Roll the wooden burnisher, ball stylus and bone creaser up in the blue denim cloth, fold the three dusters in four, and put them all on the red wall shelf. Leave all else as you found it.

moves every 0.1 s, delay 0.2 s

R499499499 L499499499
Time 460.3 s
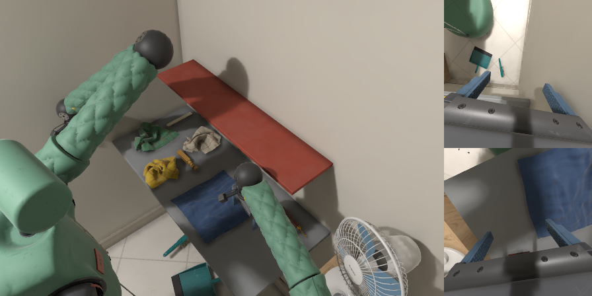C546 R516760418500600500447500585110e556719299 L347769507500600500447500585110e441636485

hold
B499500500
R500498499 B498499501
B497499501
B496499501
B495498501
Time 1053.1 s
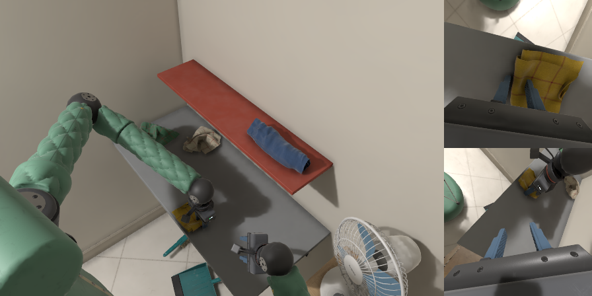C546 R513754384465576554501442582049e568740237 L476790430496600505438493578032e374692482

L498500501500500500500
L498501500500500500496
L498501501501500500500
L498501500501500501496
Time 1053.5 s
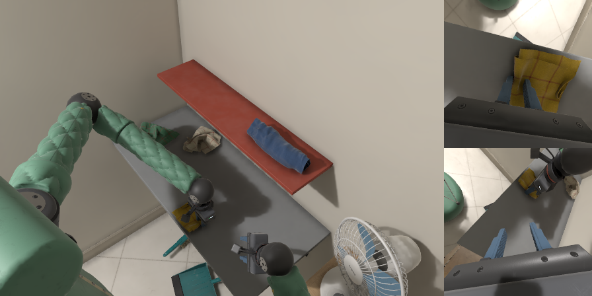C546 R513754384465576554501442582049e568740237 L476790431495600506438492578023e374692482

L498501501
L498500501500500500495
L498501501501500500500
L498501500501500501497
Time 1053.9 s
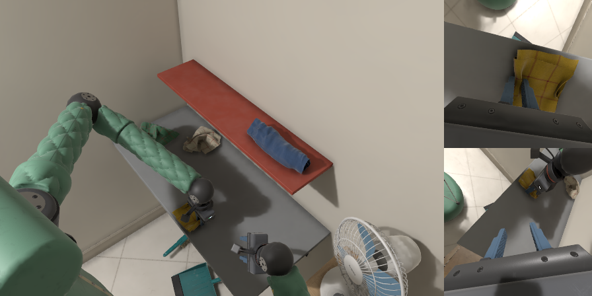C546 R513754384465576554501442582049e568740237 L475790431494600507438491578016e374692482

L498500500
L498501501501500500496
L498501501501500500500
L498501501
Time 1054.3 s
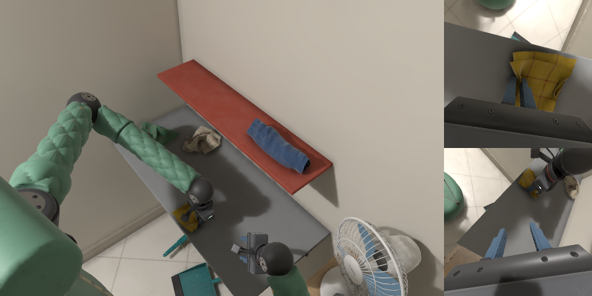C546 R513754384465576554501442582049e568740237 L475790432494600508438490578010e373692482

L498501501
L498501501
L498501501501500501500
hold
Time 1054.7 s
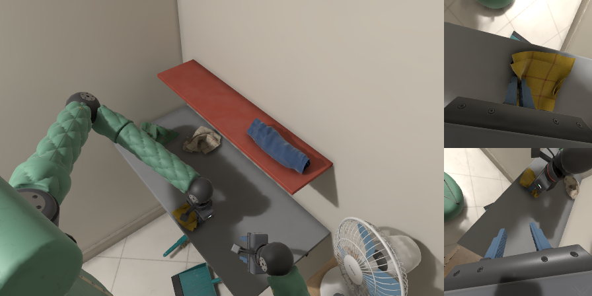C546 R513754384465576554501442582049e568740237 L474790432494599508438489578006e373692482

L499500499500500500490
hold
L499501499
hold
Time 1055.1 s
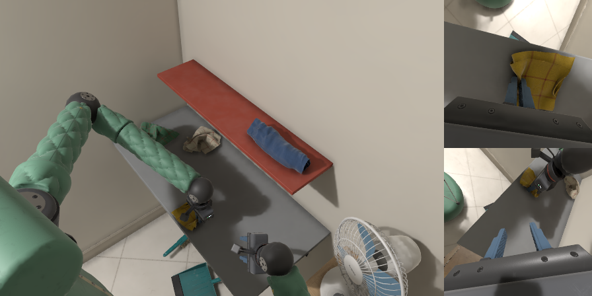C546 R513754384465576554501442582049e568740237 L474790433493599509438489578006e373692482

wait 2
L499499499
L499497499
L499493500
L499488501
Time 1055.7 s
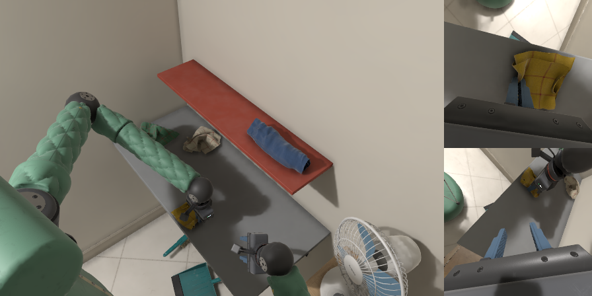C546 R513754384465576554501442582049e568740237 L474790433493599509438489578003e372692482

L499482502499501500500
L499477503499502500500
L498473504499503500500
L497471505499505500500
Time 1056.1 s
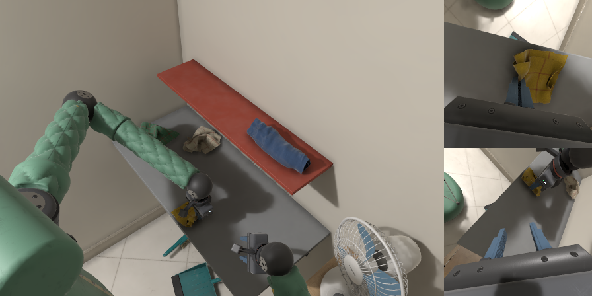C546 R513754384465576554501442582049e568740237 L474785434493599508439490578003e371690482

L497470506499507499500
L498469507500508499500e491486501
L498469507500510499500e491485501
L499469508500512498500e490486500
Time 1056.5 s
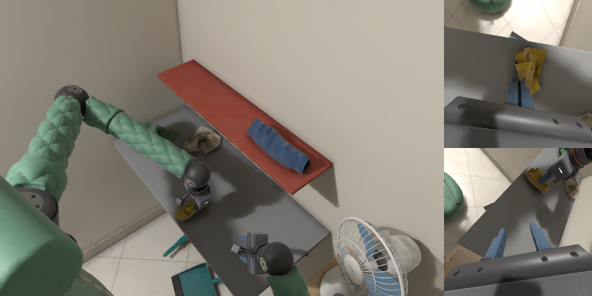C546 R513754384465576554501442582049e568740237 L473773437495600507445491583003e365685482

L499473507500512498500e489489500
L499476506500511498500
L499482504500508498500
L499489501500505499500
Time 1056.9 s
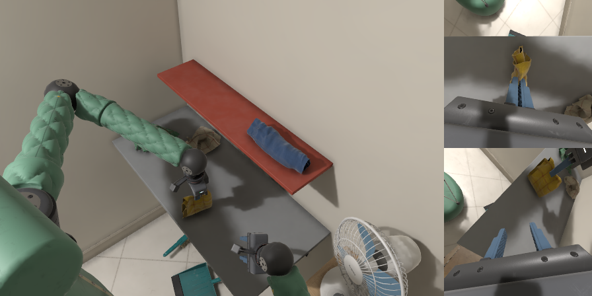C546 R513754384465576554501442582049e568740237 L472761440499600508459493591003e359679482

L500495500
hold
hold
hold
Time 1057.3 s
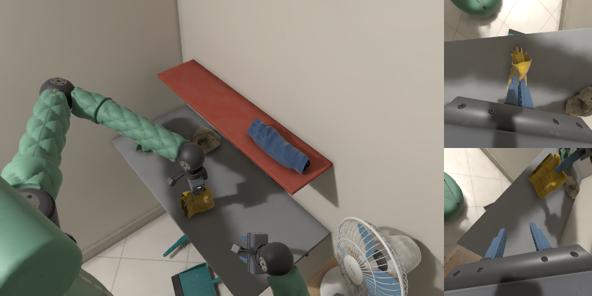C546 R513754384465576554501442582049e568740237 L472758441500600507465493593003e357677481

hold
hold
hold
hold
